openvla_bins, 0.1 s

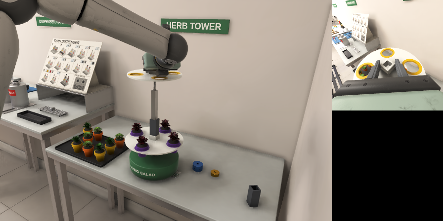R -40 -146 820, -26 6 96, 96 -7 26, 42. Base. Camera 560, 2 -94 -35

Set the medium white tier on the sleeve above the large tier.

128 139 132 128 128 128 74 128 128 128
